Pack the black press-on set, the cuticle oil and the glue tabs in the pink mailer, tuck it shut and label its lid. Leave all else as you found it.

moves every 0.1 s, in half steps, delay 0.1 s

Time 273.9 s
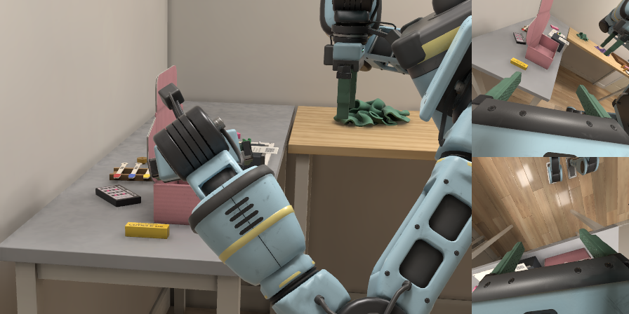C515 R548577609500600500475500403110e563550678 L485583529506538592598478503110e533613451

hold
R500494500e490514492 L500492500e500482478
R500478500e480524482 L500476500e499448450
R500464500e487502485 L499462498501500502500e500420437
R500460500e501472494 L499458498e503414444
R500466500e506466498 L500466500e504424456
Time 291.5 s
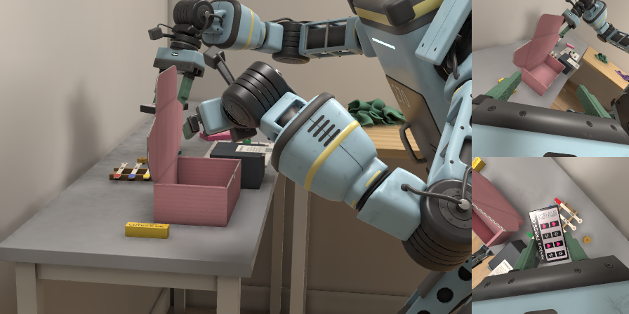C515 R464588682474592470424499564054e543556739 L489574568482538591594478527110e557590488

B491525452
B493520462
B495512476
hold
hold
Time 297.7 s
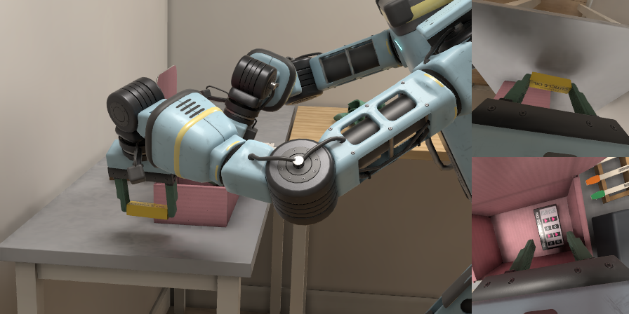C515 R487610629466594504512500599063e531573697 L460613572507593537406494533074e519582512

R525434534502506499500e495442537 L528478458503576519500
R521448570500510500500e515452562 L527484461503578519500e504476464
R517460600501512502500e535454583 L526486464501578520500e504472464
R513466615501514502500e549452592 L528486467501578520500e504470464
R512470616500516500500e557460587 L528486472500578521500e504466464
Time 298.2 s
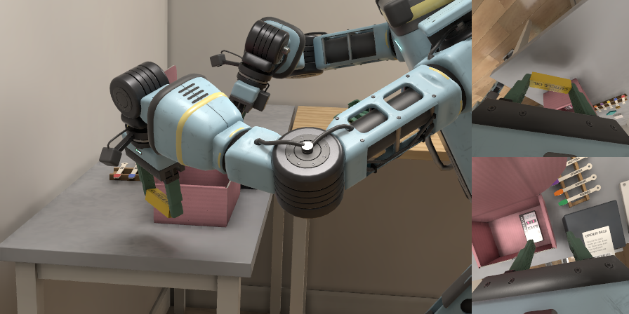C515 R493597649465593508521500598063e537559715 L468608562515594530453480586074e520576502

R504478618500518500500 L530486480498576522500e505474470
R492484617501516502500 L529486491499574523500e506486481
R481496619501516502500 L531486504497576524500e501476481
R470506615501518502500 L533486514494574528500e498470483
R460518612502518499500 L535486527494572531500
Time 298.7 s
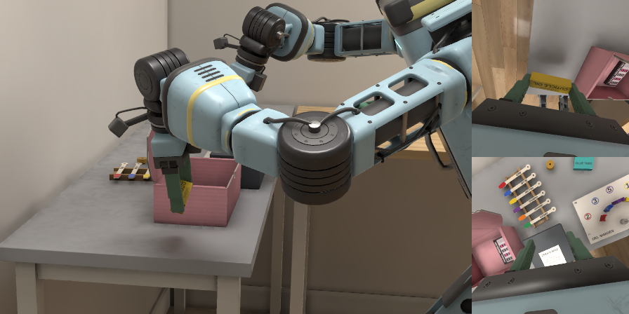C515 R490594681466593514537500593063e554554733 L476604561510598517526481595074e521569496

R449524604501516502500 L533486537494570531500
R440534595501516502500 L532488548494570531500
R434542589501516502500 L533486557493568533500
R429548580501514502500 L531486563493566533500
R426552573501514502500 L530486566493568533500
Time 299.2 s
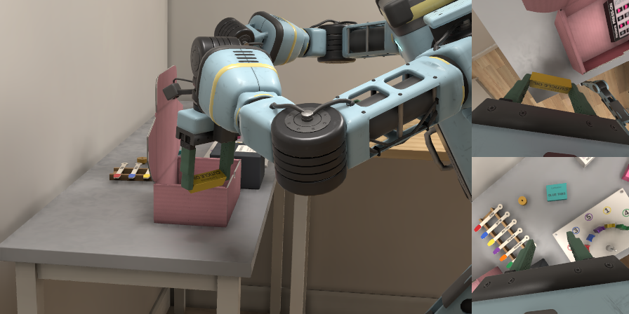C515 R476602705468593519549500587063e558556735 L484601573491599511577501564074e519568498

R426550566501514502500 L528488566490570532500
R433546558501512502500 L523490565489570531500
R452534541502508504500 L516492560486570525500
R469522523501504502500 L511492555483572523500
R484510508 L507496551480574522500
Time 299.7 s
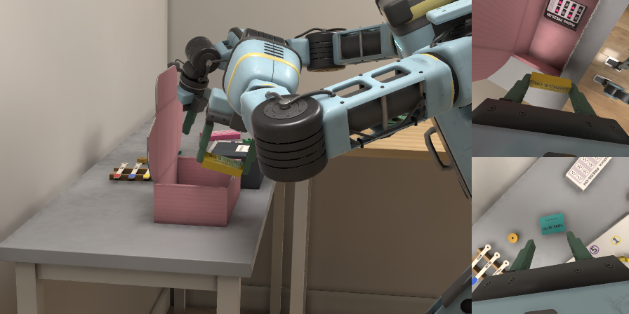C515 R460613721469592523558500582063e551560729 L490598590471595513596529501074e513566507

L499498546478574518500
L493500538474574516500
L488502533471574513500
L483504527468572512500
L478506523465570512500
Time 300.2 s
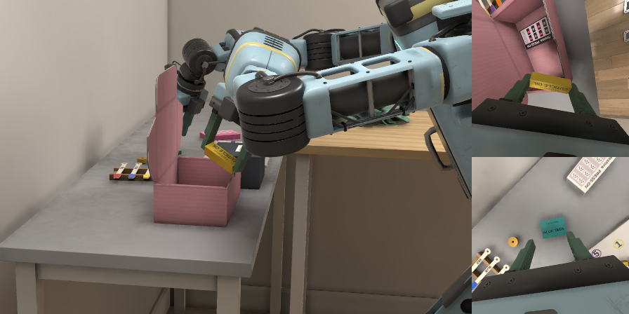C515 R458614722469592523558500581063e549561727 L488598601466593512561532428074e507559519

L476506519465570512500
L476506519465572512500
L476506519467570511500
L478506518471562509500
L482504514477546508500
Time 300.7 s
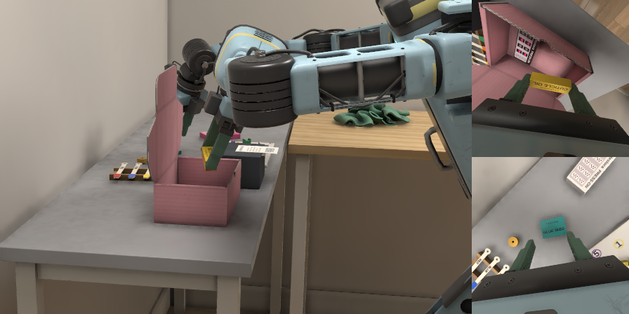C515 R458614722469592523558500581063e549561727 L482600607462592506502507400074e504551527

L489502510487528505500
L496500505494514501500
hold
hold
L500500500
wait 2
R496520509501502502523 L497526499499500498500
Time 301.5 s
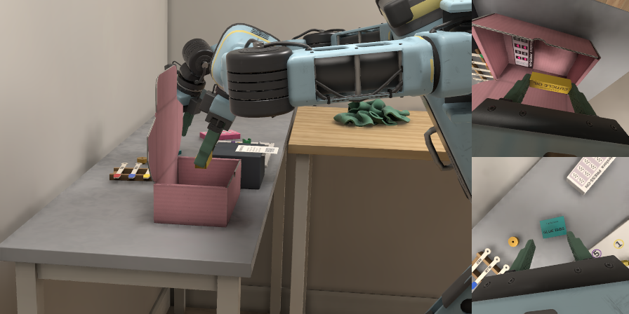C515 R458614722469592523558500581063e549561727 L481600608462592505488501401074e504550528

R493538517 L493554499498500496500
R492546520500502500500 L491572500497502495500
R491540516 L494572501499502494500
R490534512 L497566499
R492526506 L497554499500500500500
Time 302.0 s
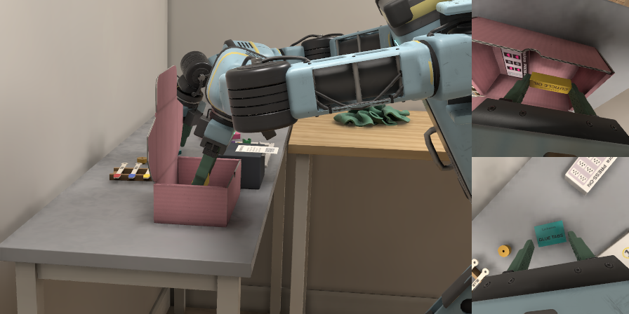C515 R457622726469592523559500581075e548564726 L479614608466594504488500401074e505557529

R497516504 L500540500
L501528502
hold
L498504501
hold
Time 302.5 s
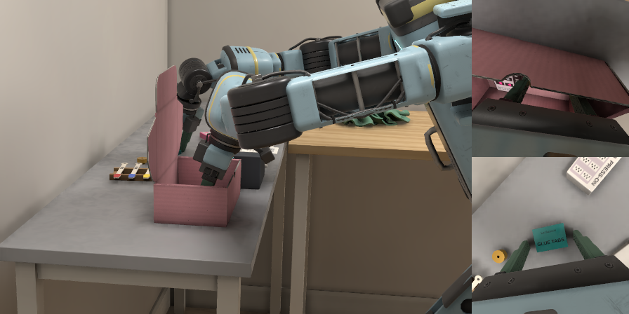C515 R456626726468592523559500581086e548565724 L479624608466594504488500401074e506562530

hold
L500500500
hold
R499504503500502500469 L500500500500500500510
hold
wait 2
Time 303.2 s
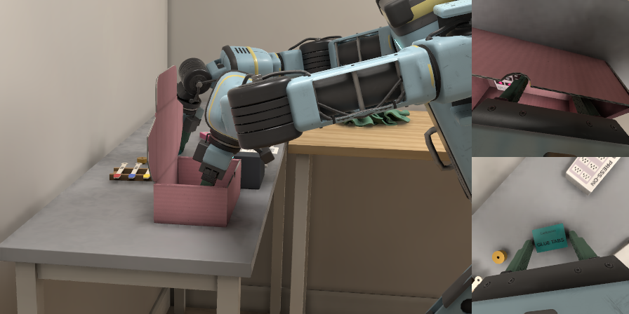C515 R456626727469592524560500580065e547565724 L479624608465594504488500401084e506562530

hold
hold
R500488500500500500496 L504486500
R500462500 L513462500
R507436492500498500500 L523438497
R522426477500496500500 L529424496
